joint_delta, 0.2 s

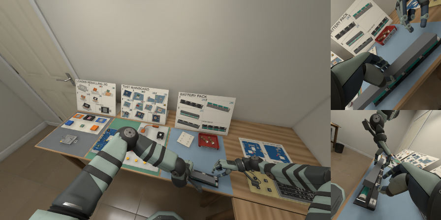R joints 95 60 19 87 -28 -54 -92, 363 -270 74, -27 50 -82, 40 84 38, 13, tips 12 22 104, 13 57 105, 5 37 62, -8 34 55. L joints 84 -6 62 102 49 50 -8, 374 -128 55, -2 -17 -98, -94 35 -4, 24, tips 13 -17 104, 18 -54 106, 4 -54 105, -11 -53 103. Torso joints 805. Base. Camera 138 0 745, 74 3 -67, 4 -100 0

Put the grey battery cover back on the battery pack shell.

R500500500501501502501501t500500500i500500500m500500500r500500500 L478453509458525503517485t502466486i499518494m500509496r501505498 B500500500
